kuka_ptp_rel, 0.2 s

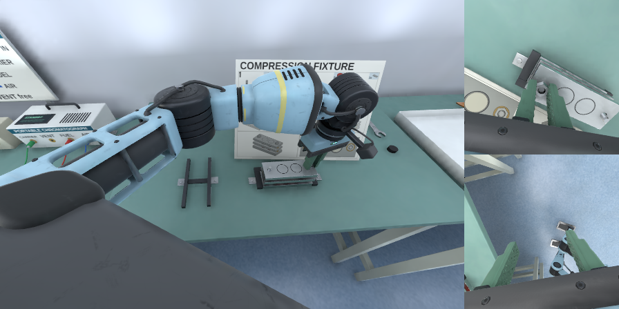R joints 120 85 -76 133 101 -101 -70, 343 -374 171, 1 0 -100, -87 -49 -1, 68. L joints 111 0 -82 65 -100 94 109, 555 -44 77, 0 0 -100, -70 71 0, 16. Torso joints 393. Base. Head 25 50. Camera 189 32 472, 59 27 -76, 42 -91 0

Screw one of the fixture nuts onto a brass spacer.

L: PTP_REL {A1 0.58, A2 0.03, A3 -0.98, A4 -0.07, A5 0.95, A6 -0.57, A7 -24.81}
L: GRIP(0.2)
